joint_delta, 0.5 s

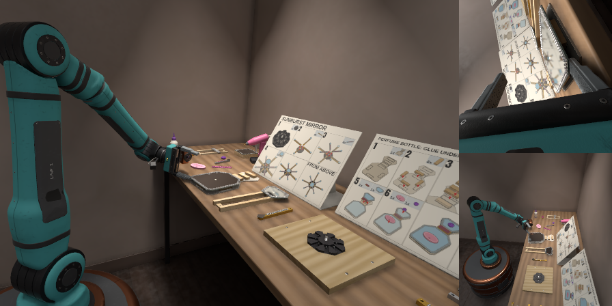R joints -34 -1 135 -82 84 44, 567 79 69, 54 -82 -17, -9 14 -99, 101. Base. Camera 68 -783 408, 60 76 -27, 79 -61 6

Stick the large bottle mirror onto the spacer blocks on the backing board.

R495504504490515508509 B500500500
